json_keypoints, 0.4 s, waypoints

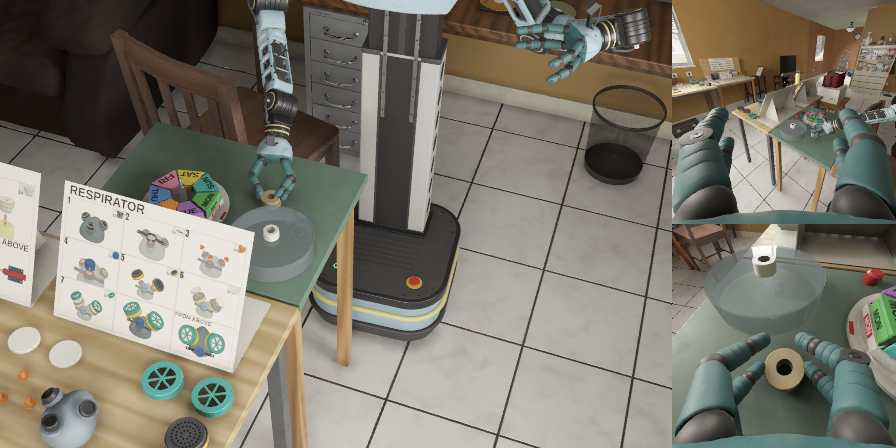R 431 -198 37, 81 13 -57, 16 -99 0, 24, tips 19 -21 129, 19 19 129, -19 29 131, -19 -28 131. L 289 350 441, 58 -81 -7, -81 -58 -2, 112, tips 19 66 131, 19 -66 131, -19 -66 131, -19 66 131. Base. Camera 1819 370 1451, -67 -20 -71, -28 96 0
{"right": {"points": [334.0, -213.5, 106.3, 427.5, -176.2, 37.3, 434.5, -219.8, 37.4], "thumb": [18.5, -21.3, 129.4], "index": [18.6, 19.0, 128.9], "middle": [-18.6, 29.2, 130.9], "ring": [-18.6, -28.4, 131.1]}, "left": {"points": [219.5, 447.8, 449.4, 235.5, 312.2, 439.6, 342.7, 388.6, 442.4], "thumb": [18.6, 66.1, 131.0], "index": [18.6, -66.2, 131.0], "middle": [-18.6, -66.2, 131.0], "ring": [-18.6, 66.2, 131.0]}, "base": [0.0, 0.0, 0.000]}

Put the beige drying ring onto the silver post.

{"right": {"points": [345.8, -246.7, 143.0, 438.8, -210.7, 74.2, 445.7, -244.1, 74.5], "thumb": [18.5, -17.0, 128.1], "index": [18.6, 13.0, 126.9], "middle": [-18.6, 12.1, 126.3], "ring": [-18.6, -11.3, 126.4]}, "left": {"points": [219.5, 447.9, 449.3, 235.5, 312.4, 439.6, 342.8, 388.8, 442.4]}, "base": [0.0, -0.1, 0.000]}
